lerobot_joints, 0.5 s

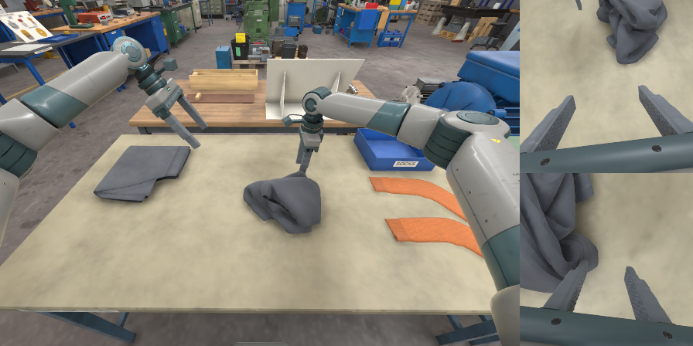R joints 89 26 -94 74 92 -83 -42, 724 -156 52, 0 6 -100, 100 -1 0, 60. L joints 86 40 -69 77 107 -88 -51, 704 195 210, 0 -50 -86, -100 1 0, 102. Torso joints 638. Base. Head 0 43. Camera 140 0 568, 73 0 -69, 0 -100 0
{"right_j1.pos": 88.6, "right_j2.pos": 26.0, "right_j3.pos": -93.9, "right_j4.pos": 73.9, "right_j5.pos": 92.1, "right_j6.pos": -82.7, "right_j7.pos": -41.9, "right_grip.pos": 47, "left_j1.pos": 86.1, "left_j2.pos": 39.6, "left_j3.pos": -69.2, "left_j4.pos": 77.4, "left_j5.pos": 106.8, "left_j6.pos": -88.4, "left_j7.pos": -51.0, "left_grip.pos": 79, "t1.pos": 638.0, "forward.pos": 0.0, "left.pos": 0.0, "turn_left.pos": 0.0, "pan.pos": -0.1, "tilt.pos": 43.0}

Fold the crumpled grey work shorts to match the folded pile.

{"right_j1.pos": 86.6, "right_j2.pos": 24.9, "right_j3.pos": -95.8, "right_j4.pos": 74.1, "right_j5.pos": 88.9, "right_j6.pos": -82.0, "right_j7.pos": -40.2, "right_grip.pos": 47, "left_j1.pos": 86.1, "left_j2.pos": 39.6, "left_j3.pos": -69.2, "left_j4.pos": 77.4, "left_j5.pos": 106.8, "left_j6.pos": -88.4, "left_j7.pos": -51.0, "left_grip.pos": 79, "t1.pos": 638.1, "forward.pos": 0.0, "left.pos": -0.1, "turn_left.pos": 0.0, "pan.pos": -0.1, "tilt.pos": 43.0}
